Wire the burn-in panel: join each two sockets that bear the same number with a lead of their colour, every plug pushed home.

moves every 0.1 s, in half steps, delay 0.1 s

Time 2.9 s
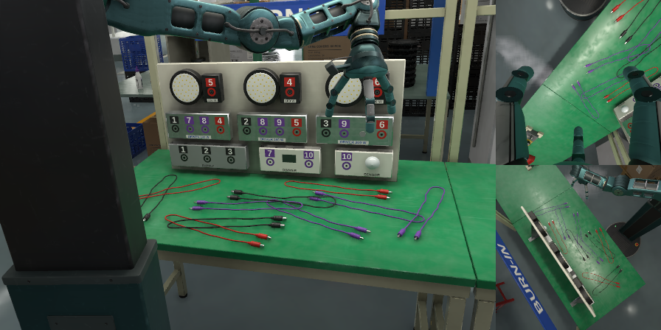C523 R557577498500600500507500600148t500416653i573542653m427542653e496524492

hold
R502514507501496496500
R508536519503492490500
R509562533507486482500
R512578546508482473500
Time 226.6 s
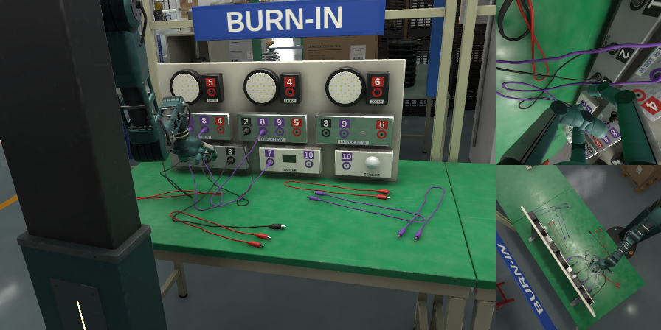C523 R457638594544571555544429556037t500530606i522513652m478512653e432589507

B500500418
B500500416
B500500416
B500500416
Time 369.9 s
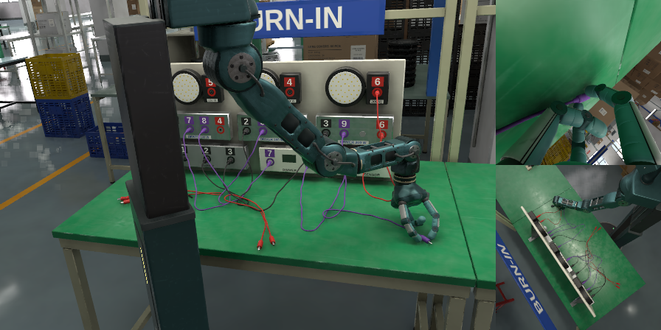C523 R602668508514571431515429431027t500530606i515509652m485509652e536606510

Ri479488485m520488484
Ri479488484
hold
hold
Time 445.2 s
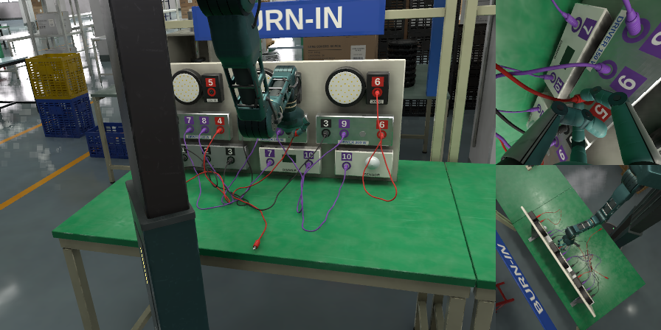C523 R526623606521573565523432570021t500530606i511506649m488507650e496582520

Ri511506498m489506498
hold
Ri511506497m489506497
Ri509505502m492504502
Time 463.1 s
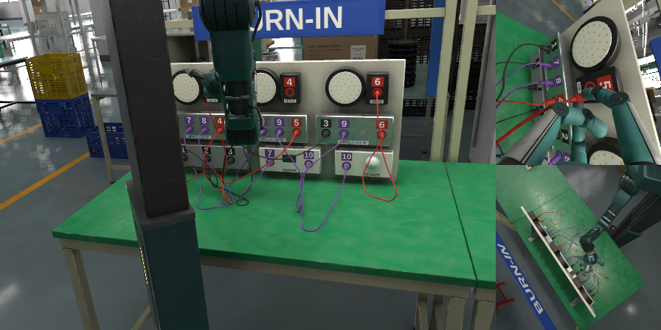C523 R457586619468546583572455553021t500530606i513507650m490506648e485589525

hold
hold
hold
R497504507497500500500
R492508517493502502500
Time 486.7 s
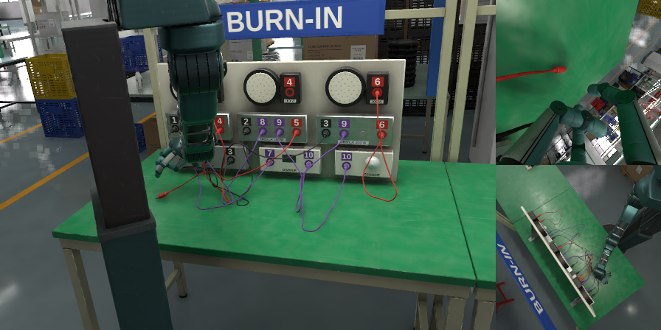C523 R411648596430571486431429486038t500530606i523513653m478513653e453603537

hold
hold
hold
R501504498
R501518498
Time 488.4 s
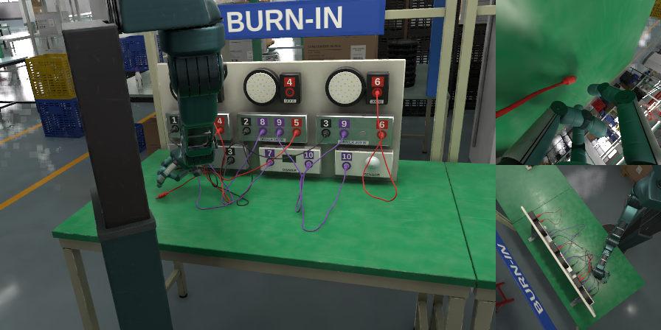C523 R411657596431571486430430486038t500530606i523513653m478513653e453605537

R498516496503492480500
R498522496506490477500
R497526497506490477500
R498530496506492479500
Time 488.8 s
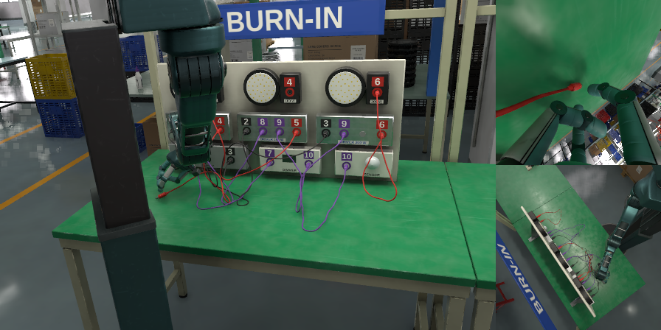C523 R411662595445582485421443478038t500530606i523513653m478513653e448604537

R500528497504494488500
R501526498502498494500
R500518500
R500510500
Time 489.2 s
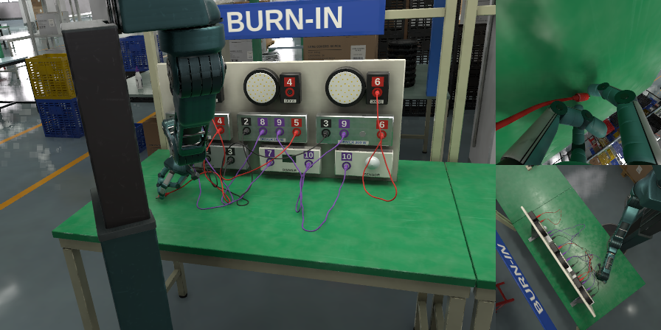C523 R412667595451586485418449475038t500530606i523513653m478513653e446604536

R500504500
hold
Ri499499500
hold
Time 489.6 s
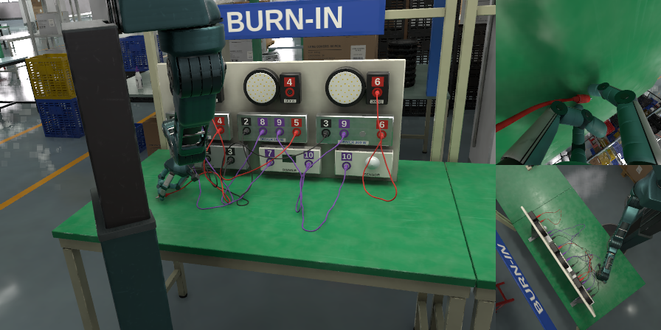C523 R412667595451586485418448475038t500530606i522513653m478513653e446604536

Ri498499499
hold
hold
R500502500i501500500
hold
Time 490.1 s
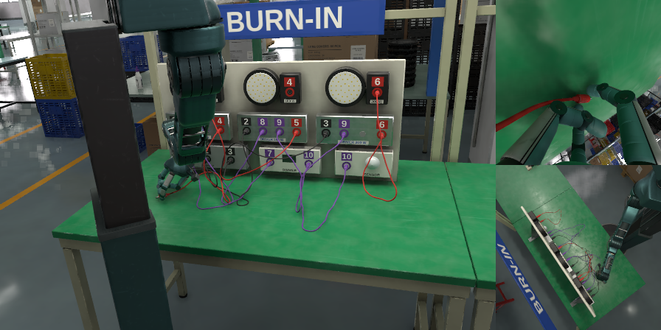C523 R412668595451586485418448475037t500530606i521512652m478513653e446604536

R498502499i501501501
Ri502501502m501500500
hold
Ri503502502
hold
Ri504502501
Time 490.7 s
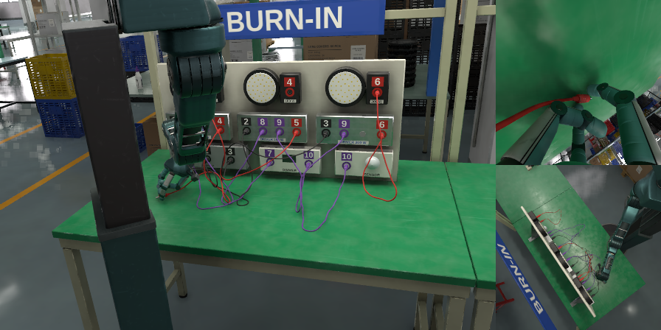C523 R411667595451586485418448475037t500530606i522513653m478512653e446604536

Ri504502500m509495500
Ri502501500m520488491
Ri490494499m510494495
Ri480488492m495503500
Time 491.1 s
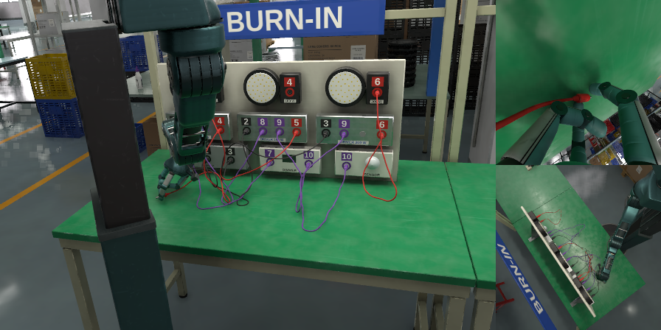C523 R411667595450586485418448475031t500530606i524514653m489506649e446604536

Ri481489490m496503504
Ri503502499m516491492
Ri498499504m521488486
Ri482490490
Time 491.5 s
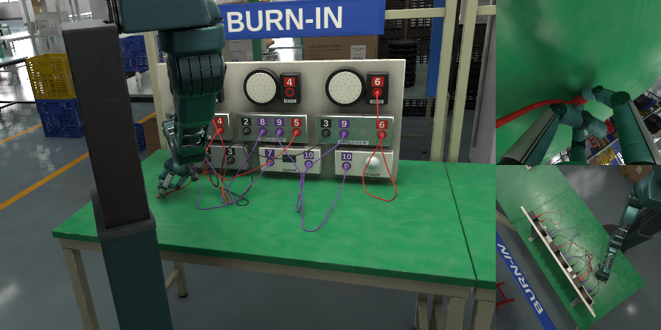C523 R411667595450586485418448475024t500530606i516509650m490506649e446604536

Ri473484481m509495493
Ri473484479m504498497
Ri475484479m505498497
Ri476484480m507497496
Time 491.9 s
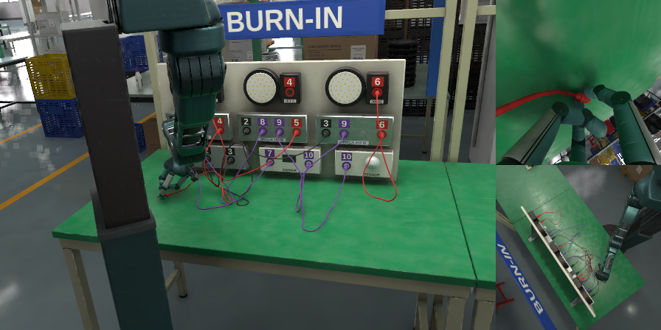C523 R411667594451586485418448475021t500530606i515508650m492505646e446604536

Ri478484482m510496495
R502500501i479485483m513495494
R502490501i479485483m513495494
R500476500
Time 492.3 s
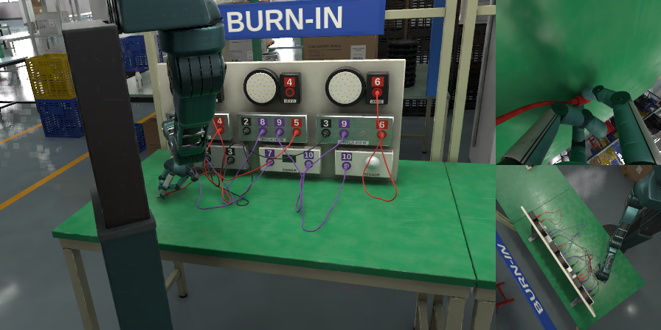C523 R412667595451586485418448475022t500530606i513508649m490506648e446604536

R500454500
R500438500
R500452500
hold
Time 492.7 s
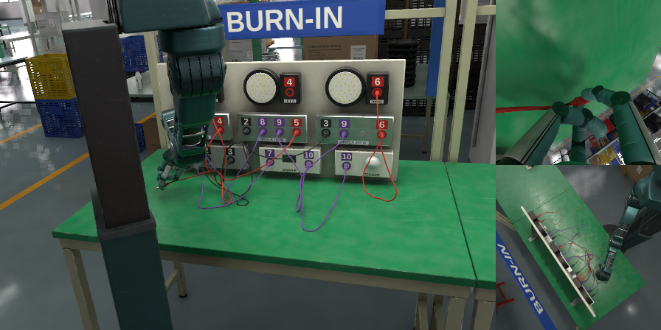C523 R412657595451586486418449475022t500530606i513507648m489507649e446604536

hold
hold
R500498500
R500492500e499492502
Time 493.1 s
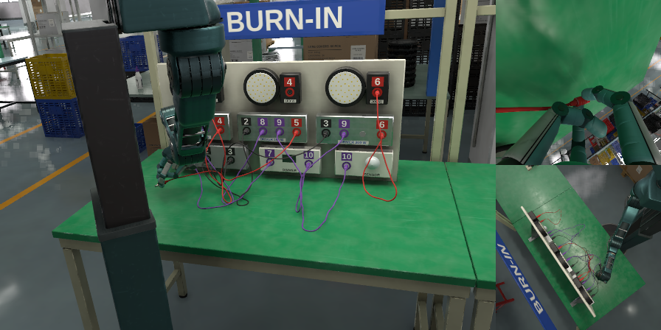C523 R411657595451586485418449475022t500530606i513507648m489507649e446604536

R500482500e499480502
R500470500e499468502
R500458500e500460500
R500448500e499456502
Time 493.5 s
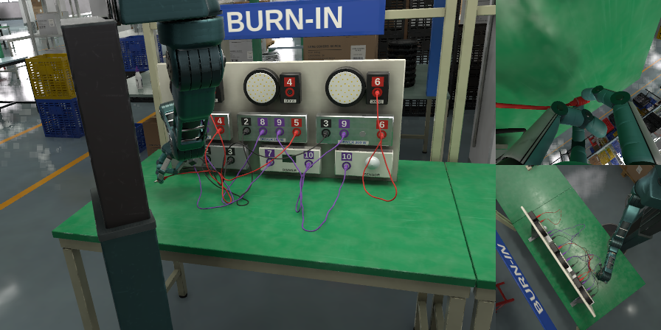C523 R411650595451586485418448475022t500530606i513507648m489507649e446598536

R501450498e499456502
R501452498e499456502
R501456498e500456500
R500454500e499454502
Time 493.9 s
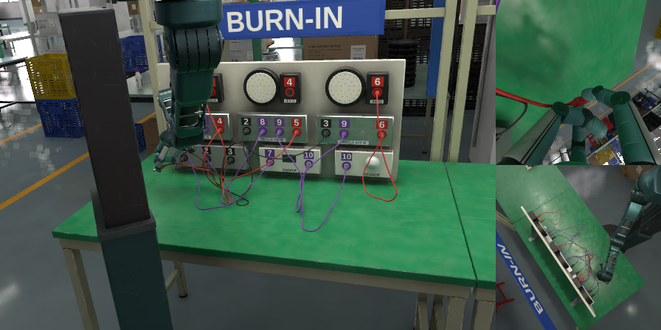C523 R411640595451586485418449475022t500530606i513507648m489507649e446588536

R500456500e499454502
R500458500e499454502
R500458500e500456500
R500456500e500456500
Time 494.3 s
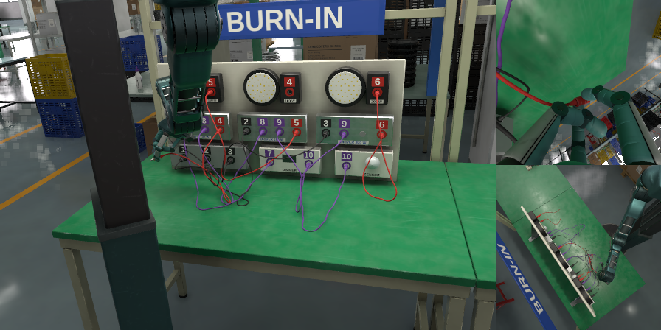C523 R411630595451586485418448475022t500530606i513507648m489507649e446579537

R500456500e500456500
R500456500e499456502
R500460500e500458500
R500468497e500458500
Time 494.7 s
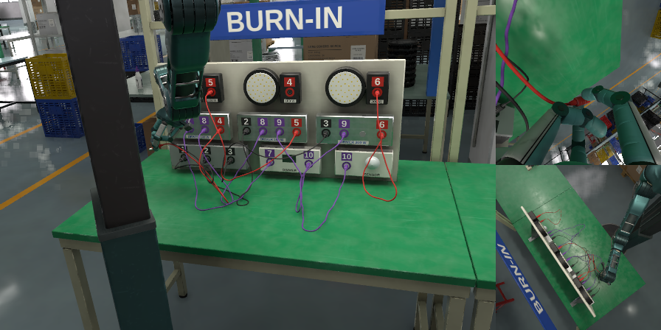C523 R411621595451586485418448475022t500530606i513507648m489507649e446570537

R500484497e500472500
hold
R500500500
hold
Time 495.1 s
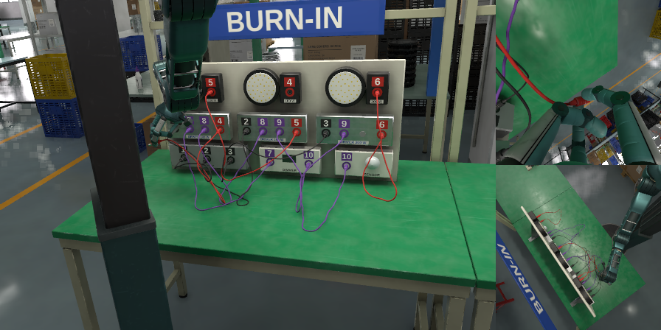C523 R411619594451586485418448475022t500530606i513507648m489507649e446566536

hold
hold
R506482479510500510500
R513466459521500519500
R519456441530500527500
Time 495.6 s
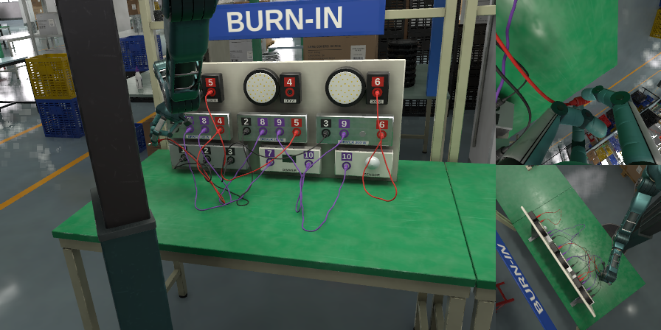C523 R412617592447584489420446473022t500530606i513507648m489507649e450573529

R523450433535502530500
R523444426535504533500
R523440421541506535500
R522438418545508536500
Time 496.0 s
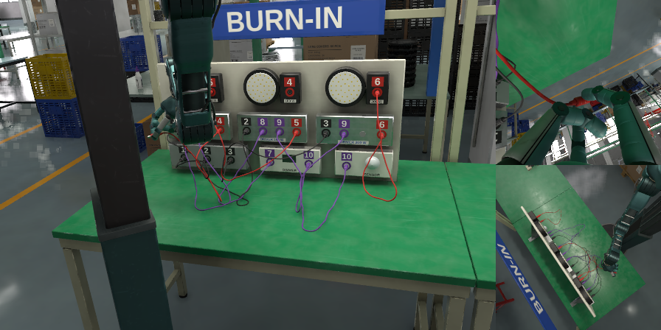C523 R416606579430571510432439459022t500530606i513507648m489507649e460586505

R523436416547512538500
R533436424545520533500
R546444437543530527500
R561456459539540518500
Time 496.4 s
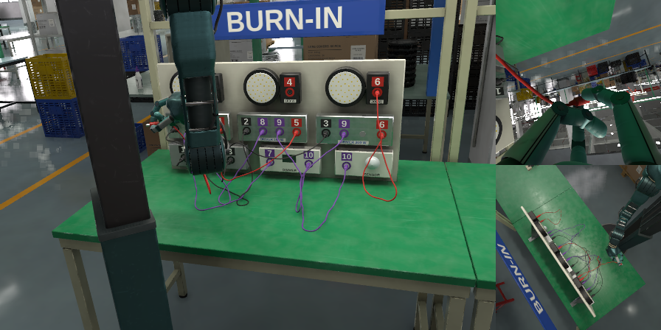C523 R421594565419547535441439447022t500530606i513507648m489507649e465589479

R575472486529550508500
R585484509521558499500
R588494524515560494500
R590498531509560492500
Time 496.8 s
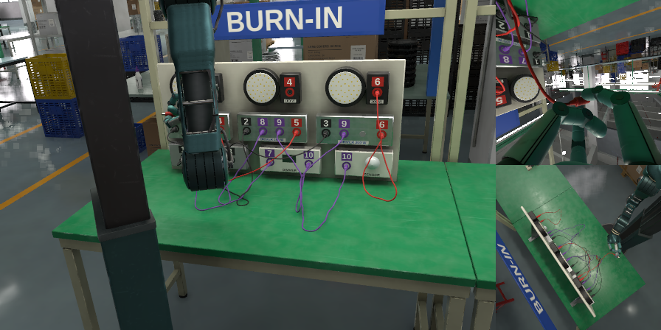C523 R439586562439530573425447460022t500530606i513507648m489507649e469584452

R592500533508562491500
R591498534506562489500
R591498537504562488500
R591500537503564487500
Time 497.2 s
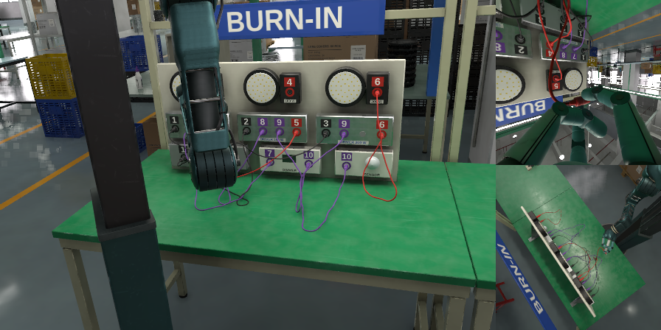C523 R456586569472529592413453488022t500530606i513507648m489507649e472585454

R589498536503564487500
R588498537502564488500
R588498540500564487500
R590500541497562488500
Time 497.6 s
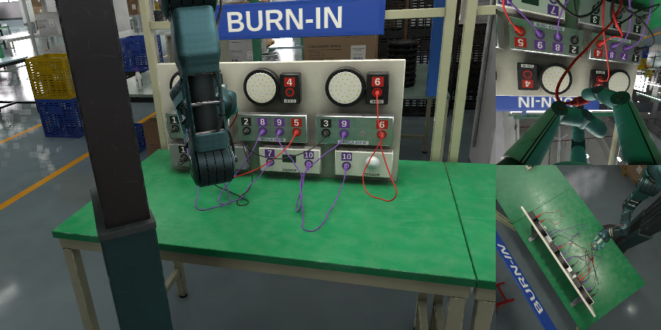C523 R479585577523527594414461532022t500530606i513507648m489507649e467589473

R590498541496562489500
R589498543494562488500
R589498546494562488500
R584500549493556489500
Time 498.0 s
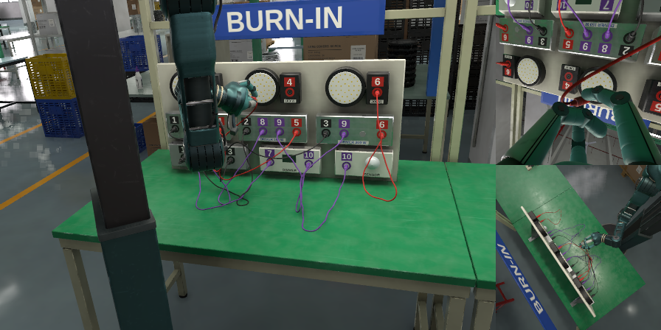C523 R499585586563525573433470568022t500530606i513507648m489507649e462587498

R573498553493546492500
R557498553495530496500
R538498548497516500500
R521500537497506500500
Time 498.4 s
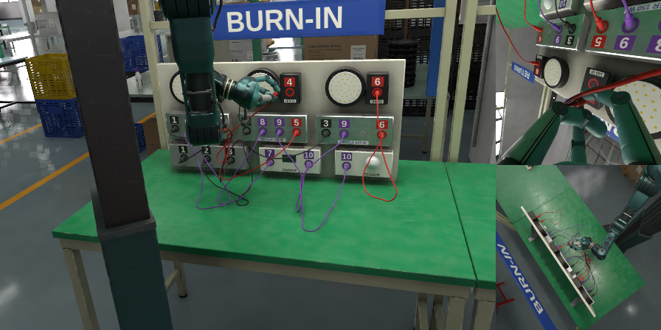C523 R513585595582523552454475585022t500530606i513507648m489507649e462582516

R510500526
R504500514500500500500
hold
hold
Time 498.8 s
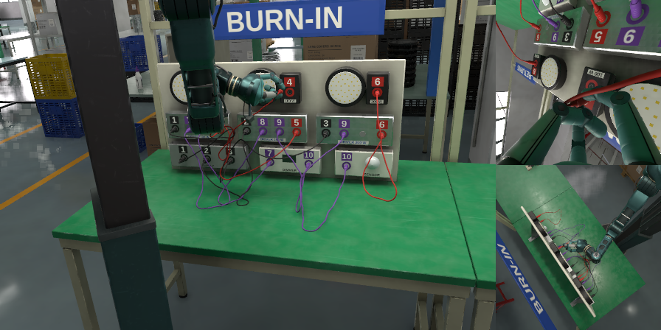C523 R516585601584524549456476587022t500530606i513507648m489507649e463578523

hold
R500500500
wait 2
R511506506503498500500
R521514512506496499500
R526516513507494498500
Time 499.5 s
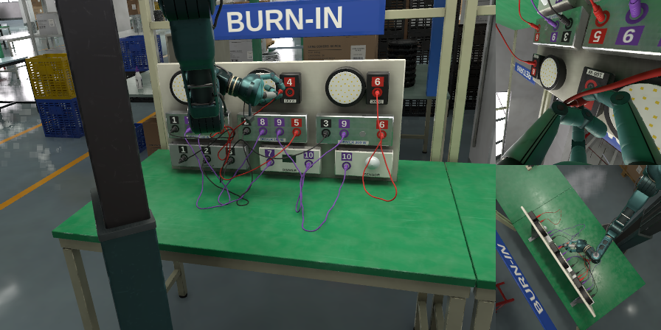C523 R517586602584523550456475586022t500530606i513507648m489507649e464578523

R522514510505494497500
R518510507504496498500
R511508506503498500500
R506504505
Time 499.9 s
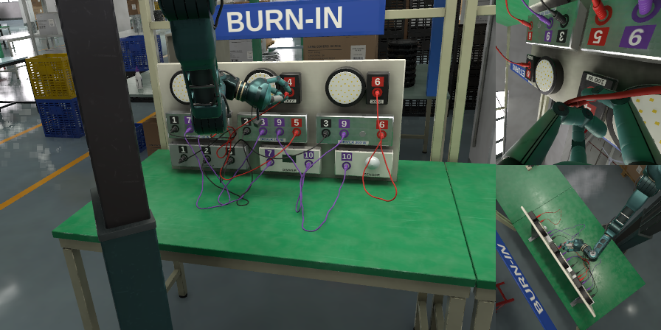C523 R521588604582520553453472584022t500530606i513507648m489507649e465578522

R503500505
R502500507
R502500507
R502498507
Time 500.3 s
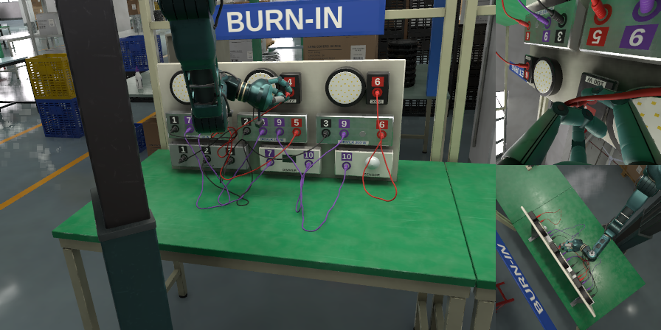C523 R522589605582520554452472583022t500530606i513507648m489507649e466578523

R504498508
R504500508
R502500507
R501500506
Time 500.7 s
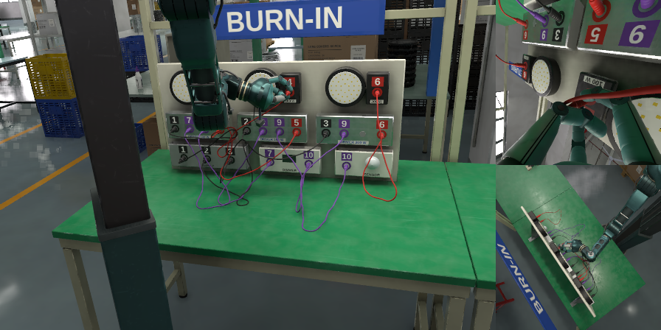C523 R523589607582520554452472583021t500530606i511506647m487507650e466577525

R501500506
hold
hold
hold
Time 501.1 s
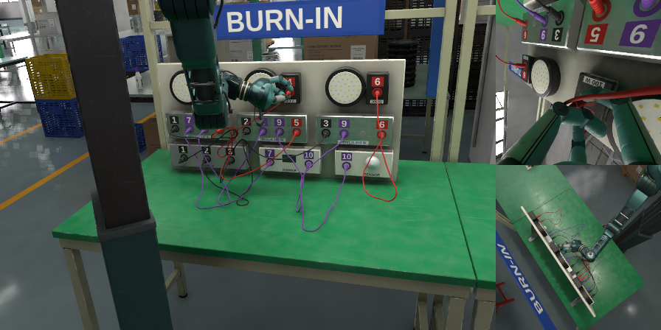C523 R523589607582520553453472584022t500530606i511506647m487507650e466576526

hold
hold
R501500506
R499500507
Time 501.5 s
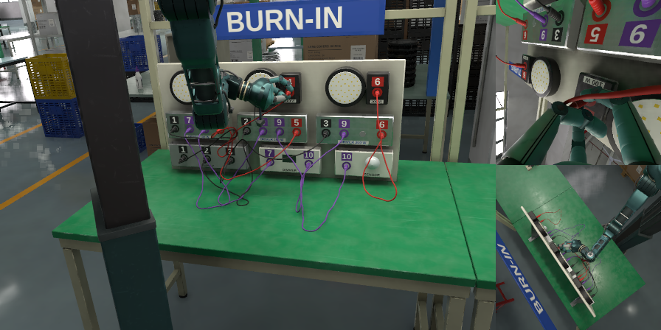C523 R523589608582520553453472584022t500530606i511506647m488507650e466576526

R499500507
R501500508
hold
hold
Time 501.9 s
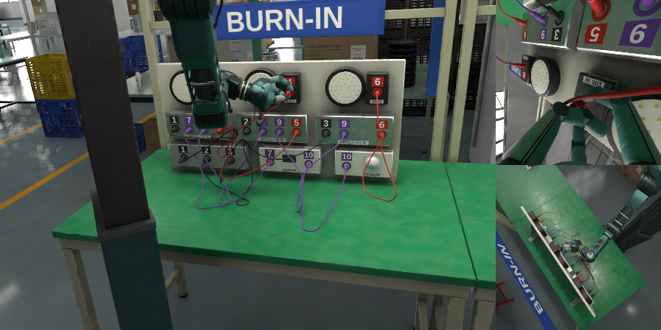C523 R523589608582520553453472584021t500530606i511506646m487507650e466576526

hold
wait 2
R501502506510498498500
R502506507517496495500
R502504510512496497500
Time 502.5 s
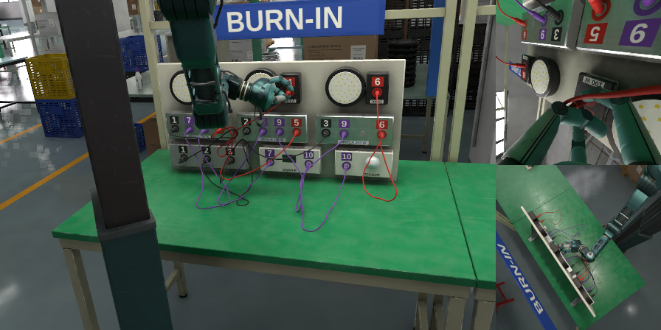C523 R523589608582518554452470583021t500530606i511506646m487507650e466576526

R502502510
R503500512
R505500517
R503500518
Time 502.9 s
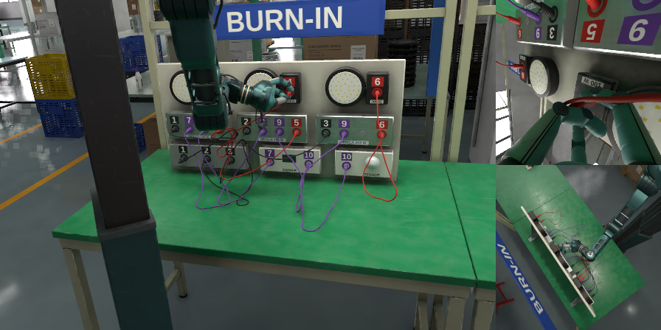C523 R524589609582514556451467581021t500530606i510506646m487507649e466577525

R503500518
R502500514
R501498508
R501498506
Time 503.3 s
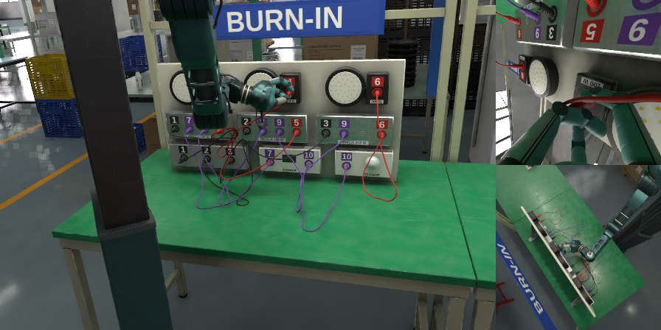C523 R524589609582514556451467581021t500530606i510506645m487507649e466576526

R499498504
hold
hold
R499500504
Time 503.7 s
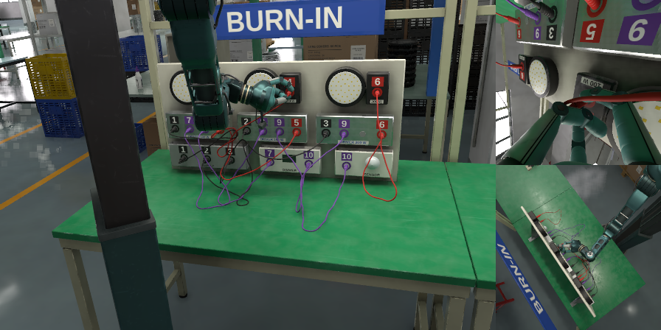C523 R524589609582514556451467580021t500530606i510506646m487507650e466577525

R499500504501500498500
hold
hold
Ri498499498m498501501
Ri514508502m497502501
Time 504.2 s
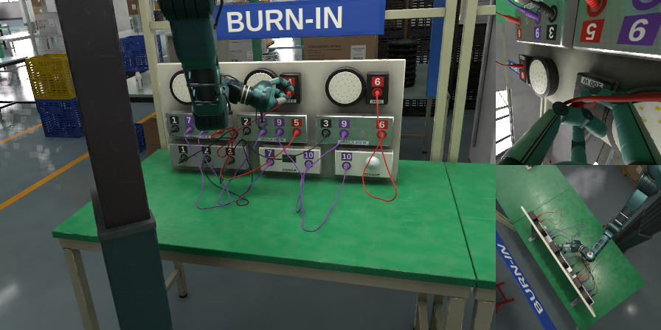C523 R524589609582513556451466580021t500530606i510506646m487508650e466577525

Ri513508501m496502501
Ri514508501m497502500
Ri502501502m500500501
Ri495497504m502499500
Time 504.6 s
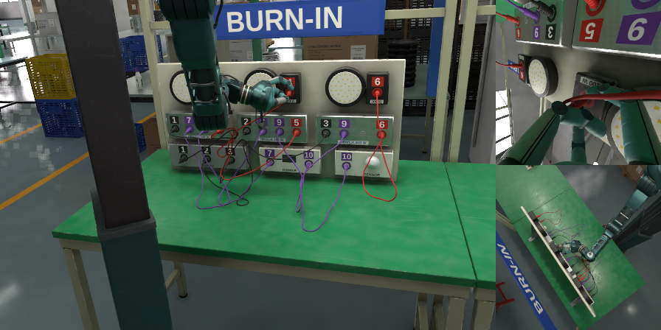C523 R523589609582513556451466580032t500530606i521512646m483510651e466577525

Ri489494502
Ri489494502m502499500
hold
Ri499500501
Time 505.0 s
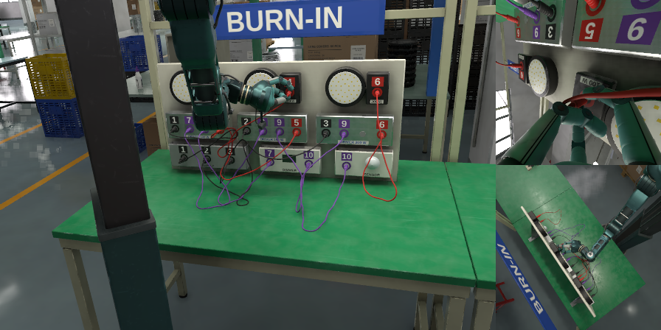C523 R523589609582513556451467580025t500530606i512507650m485509651e466577525

Ri503502501m502499500
Ri506504500m503498500
Ri508504499m504498500
R501500498i508505499m504498500
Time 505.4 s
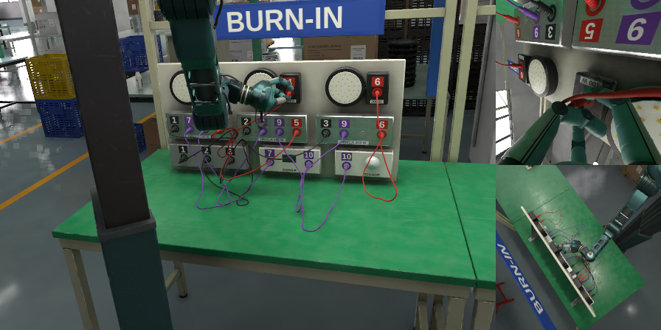C523 R523589609582513556451466580026t500530606i515509650m486508652e466577525

R499500494m503498499
R498502493i504502502
R498502490i498499502m500500498
Ri495497501m498501498
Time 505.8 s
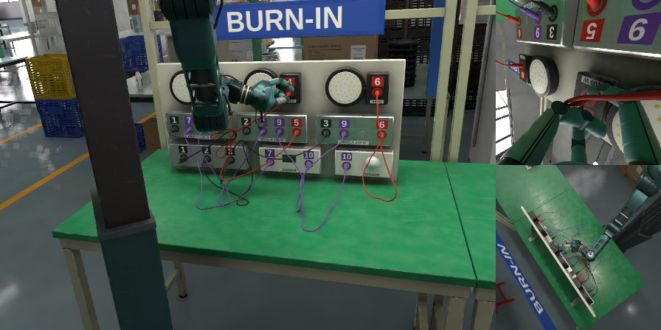C523 R523589608582513556451466580029t500530606i521512650m488507652e466577524

R498500496m497502497
Ri496498499m496502498
Ri498499500m499501501
Ri504502502m497502504
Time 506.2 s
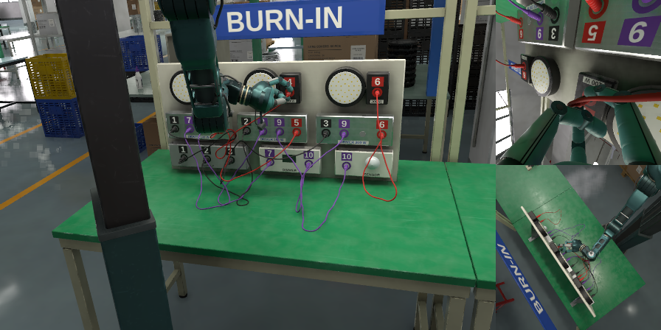C523 R523589607582513556451467580028t500530606i516509651m485509649e466578523

Ri506503502m494504503
hold
hold
hold
